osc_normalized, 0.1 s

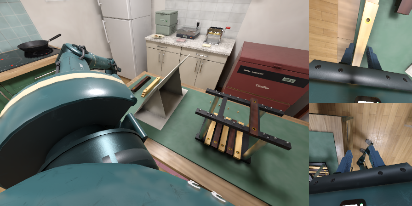R 388 -391 322, 0 1 -100, -73 -68 0, 46. L 210 762 50, 0 0 -100, 42 -91 0, 34. Base. Head 57 43. Camera 74 70 568, 40 62 -68, 84 -54 0

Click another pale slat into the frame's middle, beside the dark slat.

[0.000, 0.000, 0.000, 0.000, 0.000, 0.000, 0.17, 0.000, 0.000, 0.000, 0.000, 0.000, 0.000, 1.00, 0.000, 0.000, 0.000, 0.000, 0.000]
